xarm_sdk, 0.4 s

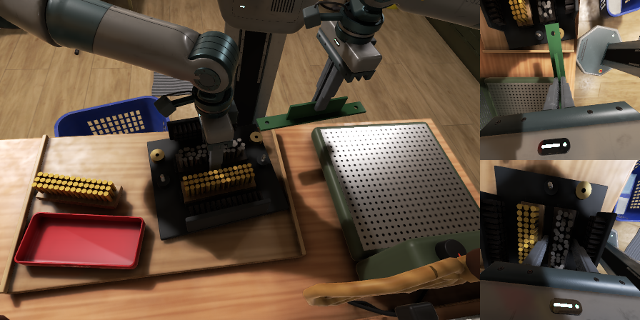R 543 -115 52, 0 0 -100, -95 -31 0, 60. L 454 113 162, 0 0 -100, -95 -31 0, 5. Base. Camera 886 -91 590, -53 7 -85, -3 99 10
right.set_servo_cartesian([542.9, -114.9, 52.2, -179.9, -0.1, -71.9])
right.set_gripper_position(397)
left.set_servo_cartesian([454.0, 113.3, 161.9, -179.9, 0.1, -72.0])
left.set_gripper_position(36)
base.move(0.0, 0.0, 0.0)

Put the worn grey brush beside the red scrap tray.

right.set_servo_cartesian([542.5, -115.3, 51.7, -179.8, 0.0, -71.9])
right.set_gripper_position(131)
left.set_servo_cartesian([454.0, 113.3, 163.3, -179.9, 0.1, -72.0])
left.set_gripper_position(0)
